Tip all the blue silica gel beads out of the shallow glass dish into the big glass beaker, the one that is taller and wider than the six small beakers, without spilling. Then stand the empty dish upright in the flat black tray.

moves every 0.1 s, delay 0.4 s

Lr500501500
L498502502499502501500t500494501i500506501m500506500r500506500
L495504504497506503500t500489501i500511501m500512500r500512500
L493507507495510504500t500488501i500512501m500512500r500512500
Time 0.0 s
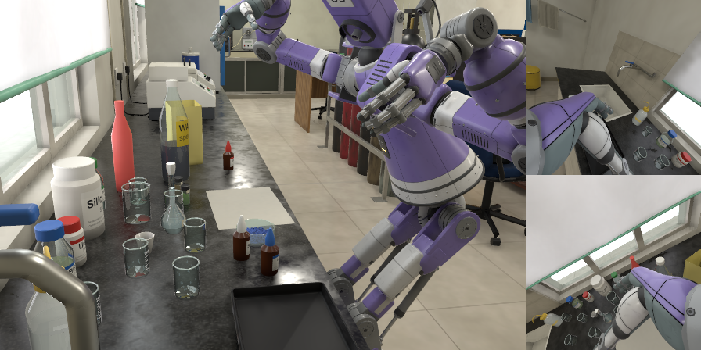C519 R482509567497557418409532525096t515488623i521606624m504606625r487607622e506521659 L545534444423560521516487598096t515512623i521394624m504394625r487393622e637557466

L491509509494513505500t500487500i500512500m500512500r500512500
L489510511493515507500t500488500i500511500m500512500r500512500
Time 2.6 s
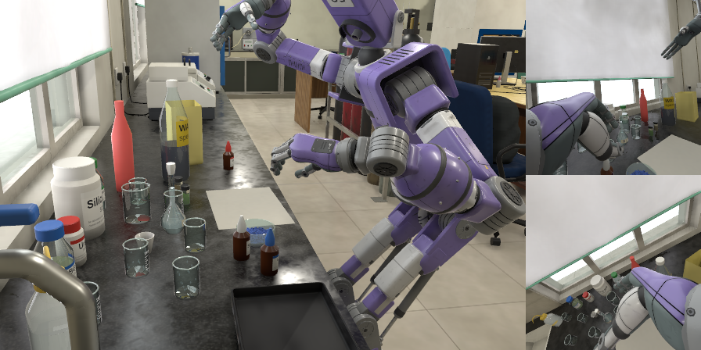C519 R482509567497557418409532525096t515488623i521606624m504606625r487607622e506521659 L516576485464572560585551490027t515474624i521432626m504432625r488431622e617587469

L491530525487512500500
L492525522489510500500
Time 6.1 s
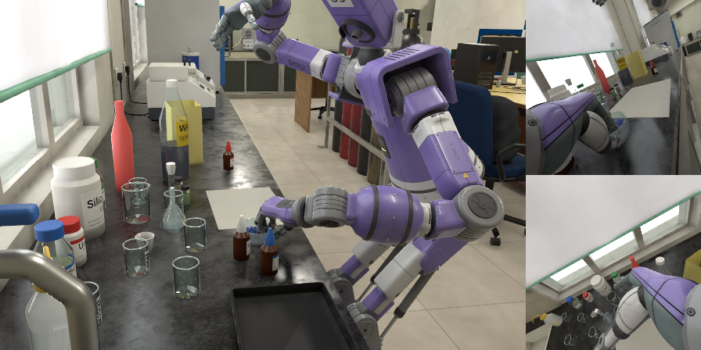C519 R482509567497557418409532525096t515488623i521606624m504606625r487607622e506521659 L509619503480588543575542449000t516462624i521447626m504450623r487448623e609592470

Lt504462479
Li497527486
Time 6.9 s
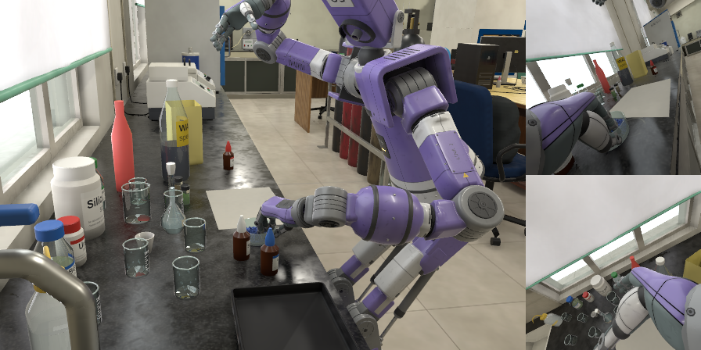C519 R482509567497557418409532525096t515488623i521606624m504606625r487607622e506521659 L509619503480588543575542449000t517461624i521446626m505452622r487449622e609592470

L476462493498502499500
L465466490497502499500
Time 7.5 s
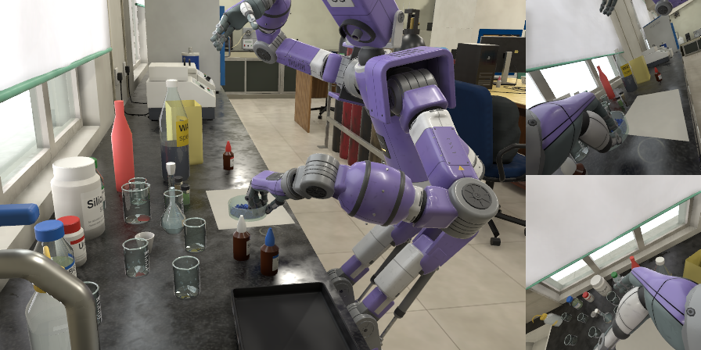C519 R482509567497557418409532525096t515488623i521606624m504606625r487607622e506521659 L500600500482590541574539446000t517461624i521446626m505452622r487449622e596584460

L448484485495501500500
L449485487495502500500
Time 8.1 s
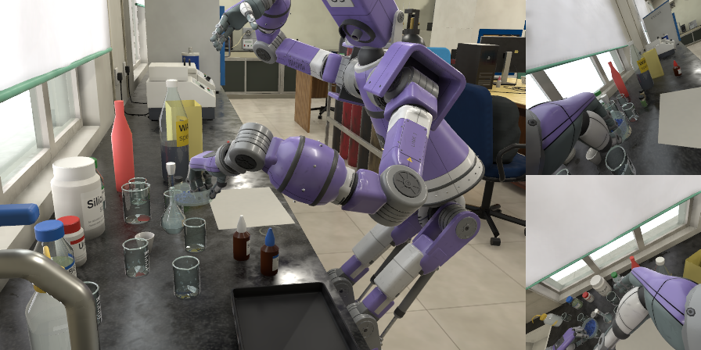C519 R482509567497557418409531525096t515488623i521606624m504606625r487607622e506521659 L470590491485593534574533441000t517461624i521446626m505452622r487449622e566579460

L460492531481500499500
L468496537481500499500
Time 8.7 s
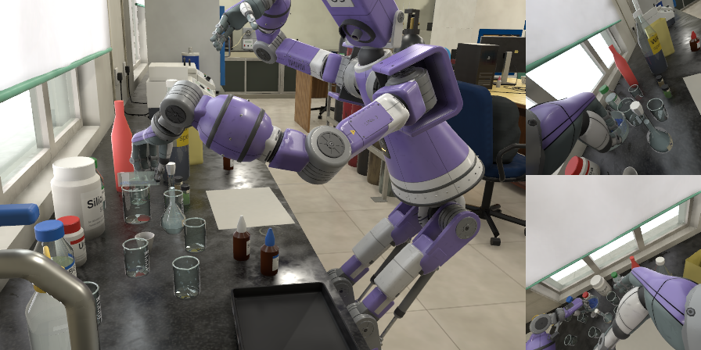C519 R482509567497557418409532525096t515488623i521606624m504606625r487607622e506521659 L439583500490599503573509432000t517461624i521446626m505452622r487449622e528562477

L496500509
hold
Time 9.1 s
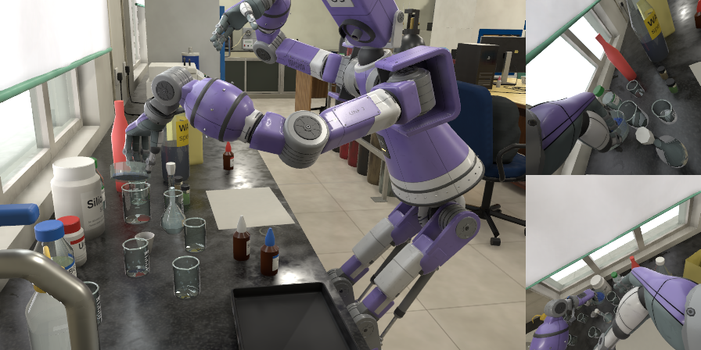C519 R482509567497557418409532525096t515488623i521606624m504606625r487607622e506521659 L434583509491599486573497432000t518460624i521446626m505452622r487449622e522559484

hold
hold
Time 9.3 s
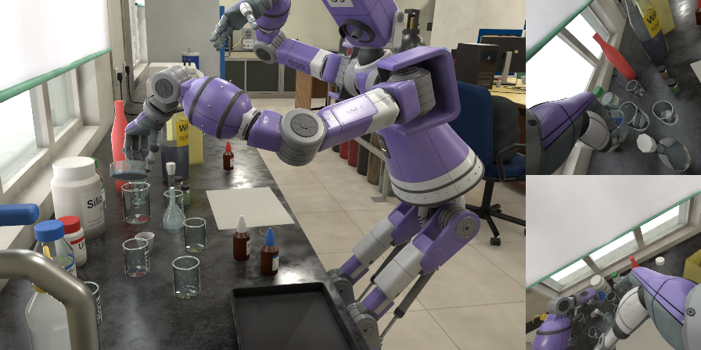C519 R482509567497557418409532525096t515488623i521606624m504606625r487607622e506521659 L433583511491598484573496432000t518460624i521446626m505452622r487449622e521558486

hold
hold
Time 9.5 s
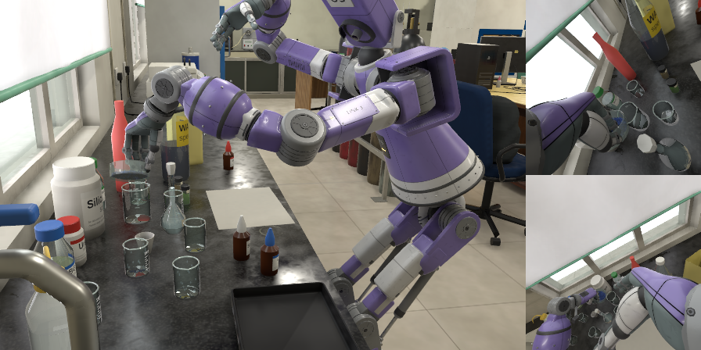C519 R482509567497557418409532525096t515488623i521606624m504606625r487607622e506521659 L433583511490598484573496432000t518460624i521446626m505452622r487449622e521558486

hold
hold
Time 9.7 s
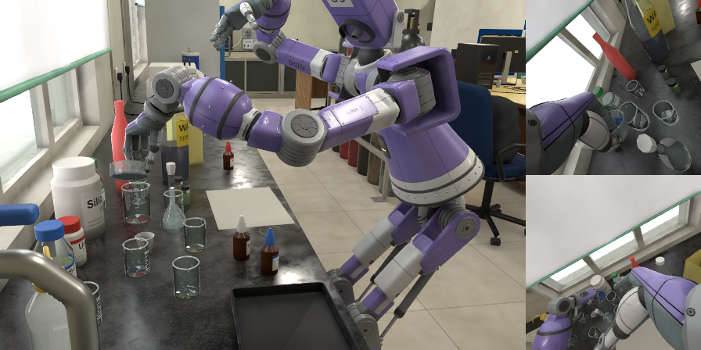C519 R482509567497557418409532525096t515488623i521606624m504606625r487607622e506521659 L433583511490598484573496432000t518460624i521446626m505452622r487449622e521558486

hold
hold
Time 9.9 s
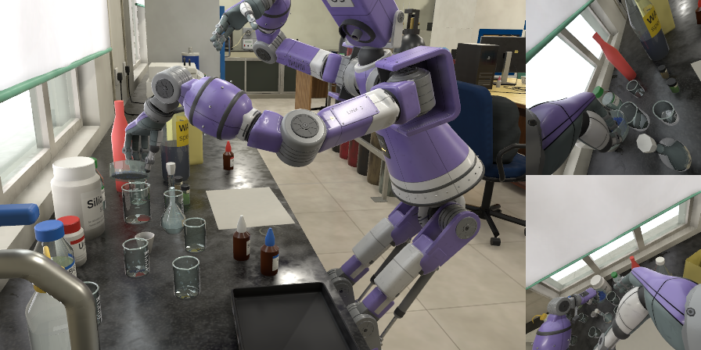C519 R482509567497557418409532525096t515488623i521606624m504606625r487607622e506521659 L433583511490598484573496432000t518460624i521446626m505452622r487449622e521558486

hold
hold
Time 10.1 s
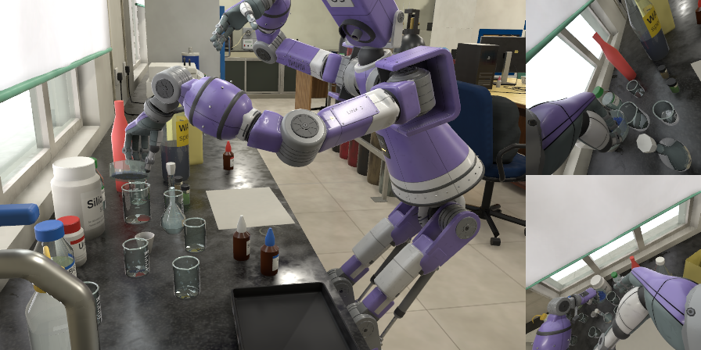C519 R482509567497557418409532525096t515488623i521606624m504606625r487607622e506521659 L433583511490598484573496432000t518460624i521446626m505452622r487449622e521558486

hold
hold
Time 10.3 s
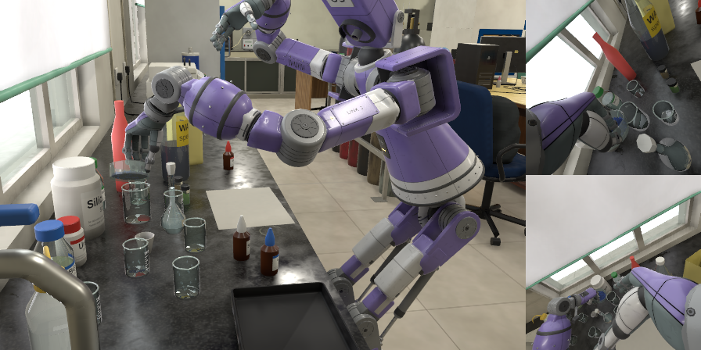C519 R482509567497557418409532525096t515488623i521606624m504606625r487607622e506521659 L433583511490598484573496432000t518460624i521446626m505452622r487449622e521558486

hold
L500499503494500500500
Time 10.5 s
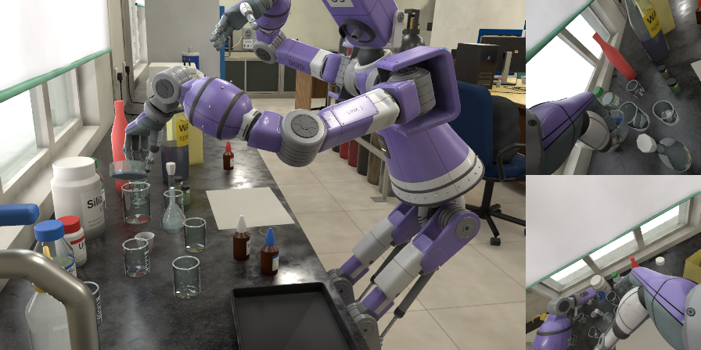C519 R482509567497557418409532525096t515488623i521606624m504606625r487607622e506521659 L433583511490598484573496432000t518460624i521446626m505452622r487449622e521558486

L499498506487500499500
L499497508484500499500
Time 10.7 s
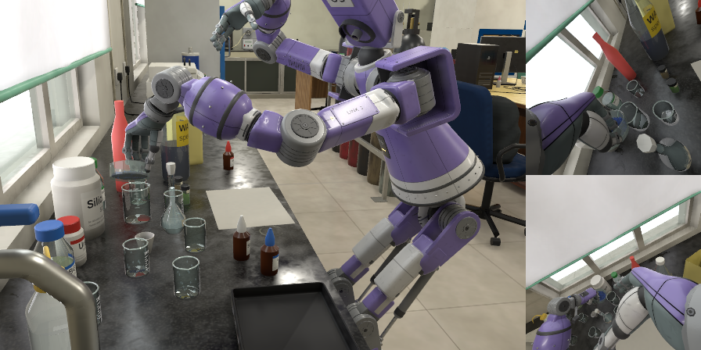C519 R482509567497557418409532525096t515488623i521606624m504606625r487607622e506521659 L433583511490598484573496432000t518460624i521446626m505452622r487449622e521558486

L499497508484500500500
L499498507483501500500
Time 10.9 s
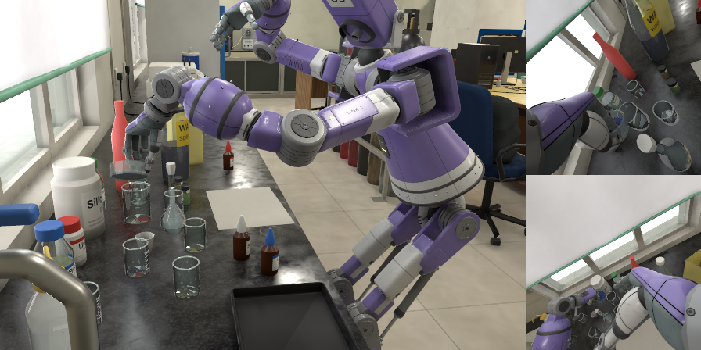C519 R482509567497557418409532525096t515488623i521606624m504606625r487607622e506521659 L433583511490598484573496432000t518460624i521446626m505452622r487449622e521558486

L498499508483502500500
L498499508484503500500
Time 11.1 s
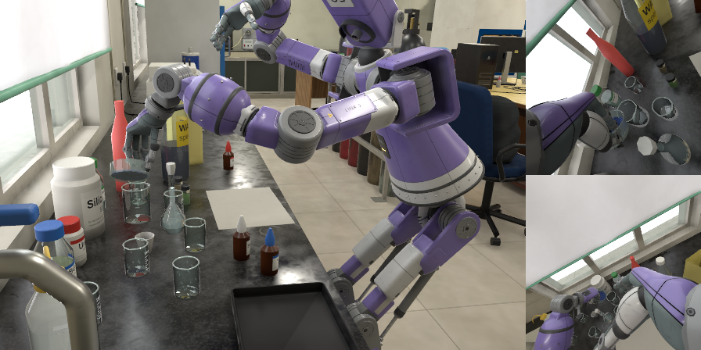C519 R482509567497557418409532525096t515488623i521606624m504606625r487607622e506521659 L433582512491595470573485433000t518460624i521446626m505452622r487449622e519556489

L499500508484503500500
L499500508484502501500
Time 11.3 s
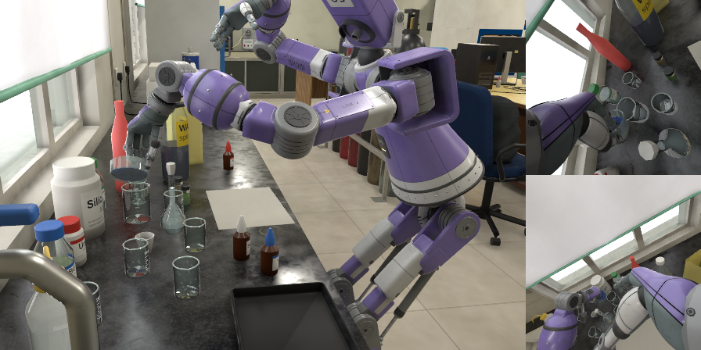C519 R482509567497557418409532525096t515488623i521606624m504606625r487607622e506521659 L433582513491592461573479434000t518460624i521446626m505452622r487449622e518555490

L499501509484502501500
L499501508485503500500
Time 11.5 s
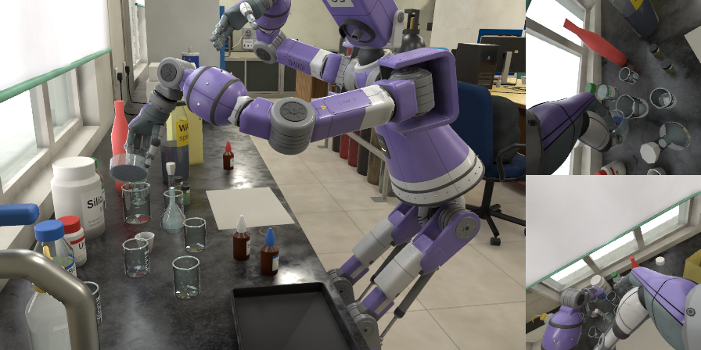C519 R482509567497557418409532525096t515488623i521606624m504606625r487607622e506521659 L432582514491586450571471436000t518460624i521446626m505452622r487449622e517553493

L499501508486503500500
L499502507488502500500
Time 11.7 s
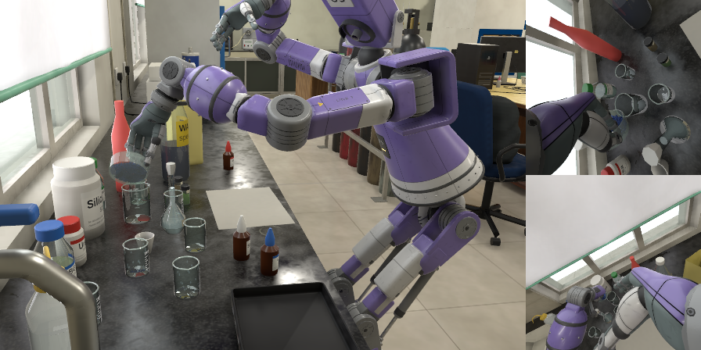C519 R482509567497557418409532525096t515488623i521606624m504606625r487607622e506521659 L432581516489578438570462440000t518460624i521446626m505452622r487449622e515552497

L500502507489502500500
L500501506489502500500
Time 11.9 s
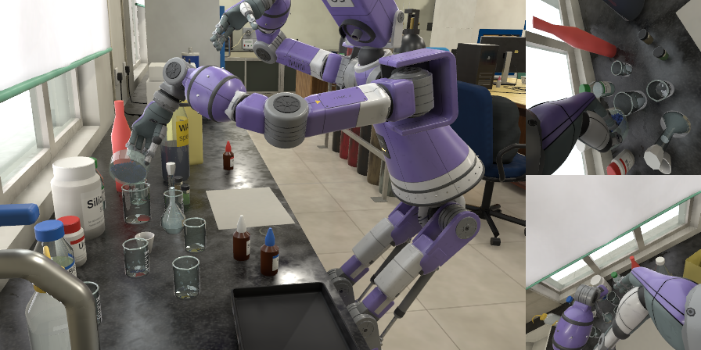C519 R482509567497557418409532525096t515488623i521606624m504606625r487607622e506521659 L432581517488572432569457442000t518460624i521446626m505452622r487449622e514552498

L500501505490502500500
L500502505492501500500e498496507
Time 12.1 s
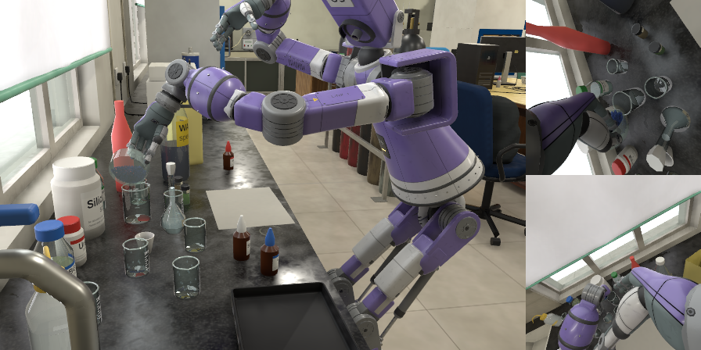C519 R482509567497557418409532525096t515488623i521606624m504606625r487607622e506521659 L431581519487563424568450447000t518460624i521446626m505452622r487449622e513551503

L500502504493501501500
L500501504493501501500
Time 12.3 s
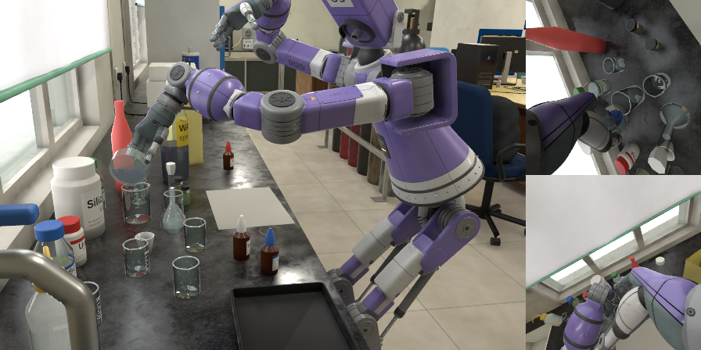C519 R482509567497557418409532525096t515488623i521606624m504606625r487607622e506521659 L431582520485557419567445450000t518460624i521446626m505452622r487449622e512551505

L500501505493501500500
L500502504493501500500
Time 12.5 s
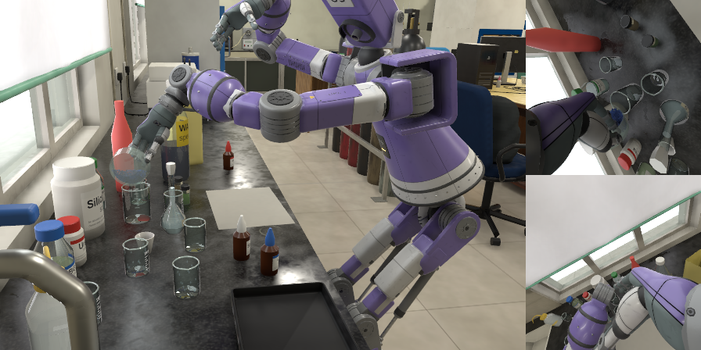C519 R482509567497557418409532525096t515488623i521606624m504606625r487607622e506521659 L431582521485552416567443452000t518460624i521446626m505452622r487449622e512551506

L500502503493500501500
L500502503493500501500
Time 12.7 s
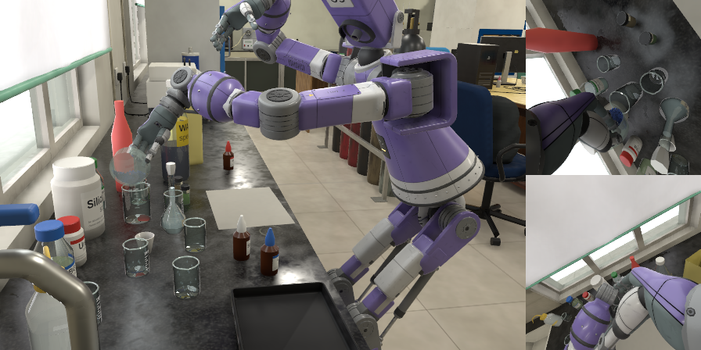C519 R482509567497557418409532525096t515488623i521606624m504606625r487607622e506521659 L431582521484548414567441455000t518460624i521446626m505452622r487449622e511550507

L500501504492500501500
L500501504492501500500
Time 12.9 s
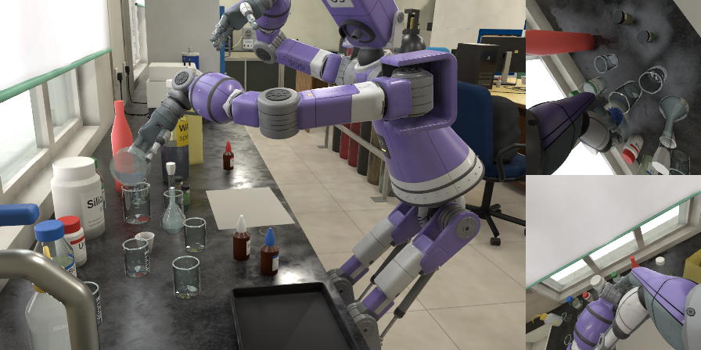C519 R482509567497557418409532525096t515488623i521606624m504606625r487607622e506521659 L431582522483543411566438457000t518460624i521446626m505452622r487449622e511550509

L500500504493501500500
L500500503493500501500
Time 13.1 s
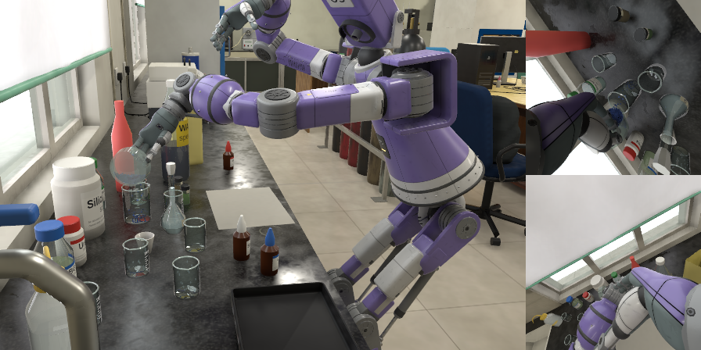C519 R482509567497557418409532525096t515488623i521606624m504606625r487607622e506521659 L431582523483537409567436462000t518460624i521446626m505452622r487449622e510550512

L501501504493500501500
L501502504493500501500
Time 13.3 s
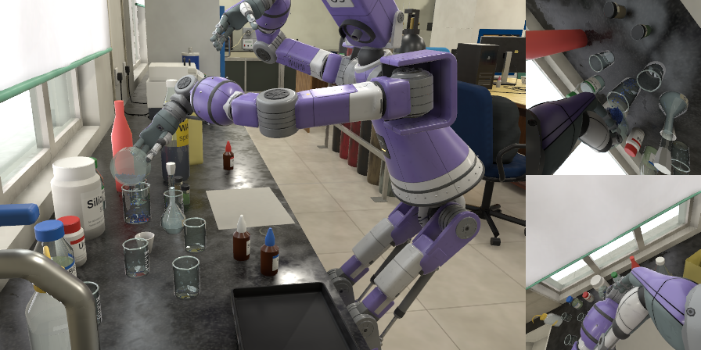C519 R482509567497557418409532525096t515488623i521606624m504606625r487607622e506521659 L431582524482531407567434465000t518460624i521446626m505452622r487449622e510550514

L500501503493501501500
L500501503493501501500
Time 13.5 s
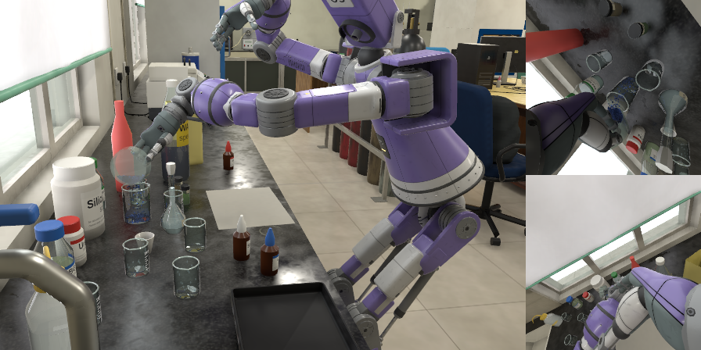C519 R482509567497557418409532525096t515488623i521606624m504606625r487607622e506521659 L431582524482528406567433468000t518460624i521446626m505452622r487449622e510550514

L501501503492500501500
L501502503492500501500
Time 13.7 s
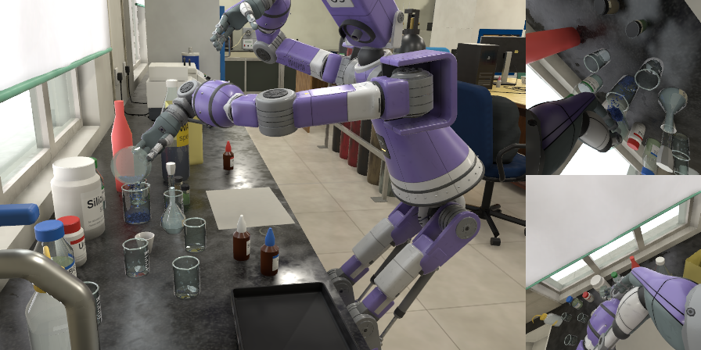C519 R482509567497557418409532525096t515488623i521606624m504606625r487607622e506521659 L431582525482521404567432472000t518460624i521446626m505452622r487449622e510551517

L500502504493501501500
L500502503493501501500
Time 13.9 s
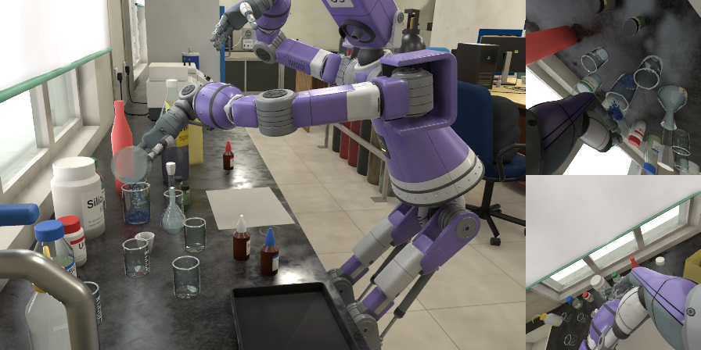C519 R482509567497557418409532525096t515488623i521606624m504606625r487607622e506521659 L431582525481516403568431475000t518460624i521446626m505452622r487449622e510551519

L500502503493500501500
L501502503492500501500
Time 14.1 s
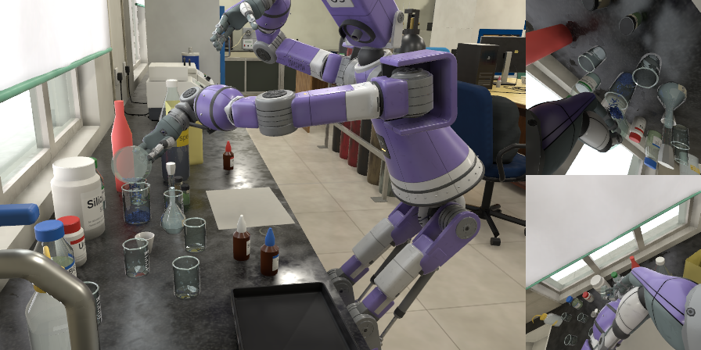C519 R482509567497557418409532525096t515488623i521606624m504606625r487607622e506521659 L431583526481510402568430480000t518460624i521446626m505452622r487449622e510552521

L501502503493501501500
L500502503493501501500
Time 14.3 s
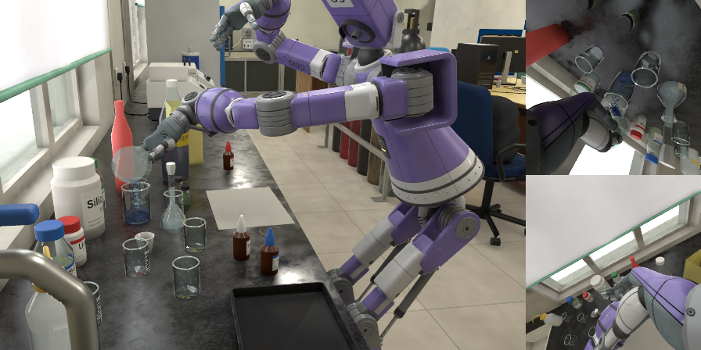C519 R482509567497557418409532525096t515488623i521606624m504606625r487607622e506521659 L431583527480505402568429483000t518460624i521446626m505452622r487449622e510553522

L500501503493501501500
hold
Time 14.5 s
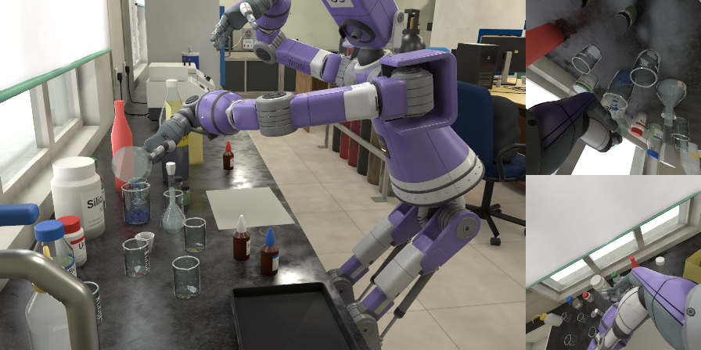C519 R482509567497557418409532525096t515488623i521606624m504606625r487607622e506521659 L431583527480499402569429487000t518460624i521446626m505452622r487449622e510553525

L501501501499500501500
hold
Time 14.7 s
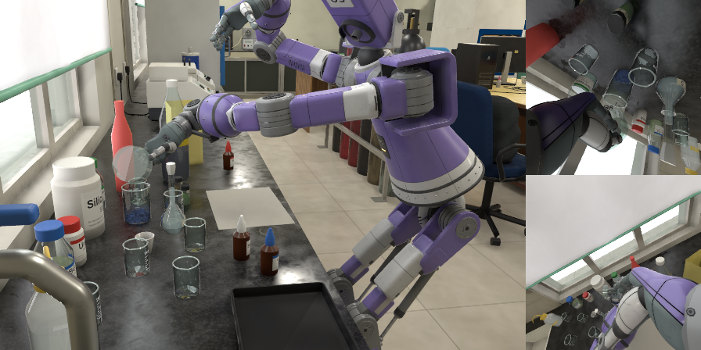C519 R482509567497557418409532525096t515488623i521606624m504606625r487607622e506521659 L431583528480494402569429490000t518460624i521446626m505452622r487449622e510554526

L500500500
hold
